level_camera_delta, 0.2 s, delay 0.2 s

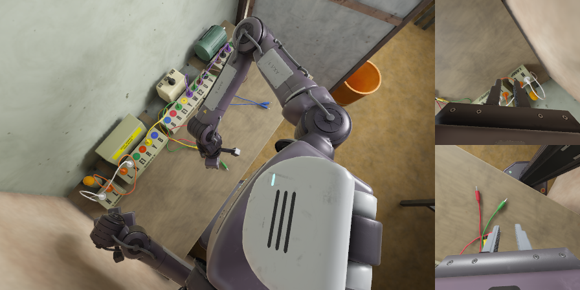R 38 991 192, 13 99 -11, -9 -9 -99, 30. L -284 888 -26, -17 98 12, -97 -15 -17, 24. Base. Camera 1939, 4 97 25, 100 -5 0

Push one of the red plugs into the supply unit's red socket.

R524538567513493466500 L501500500 B500500500
